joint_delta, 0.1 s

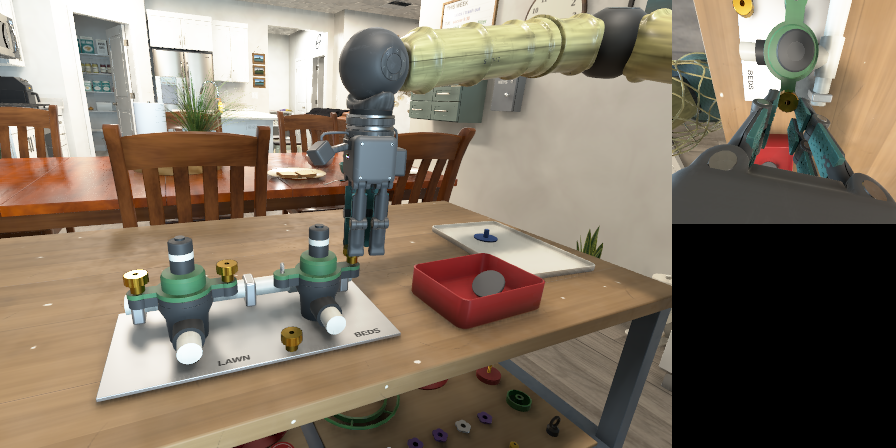R joints 103 20 80 109 100 81 21, 620 104 918, 0 0 -100, 91 -41 0, 23. Torso joints 566. Camera 221 424 1105, 79 -53 -31, -55 -83 4

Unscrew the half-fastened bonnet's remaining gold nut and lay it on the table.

R488501512493492513245495 T501
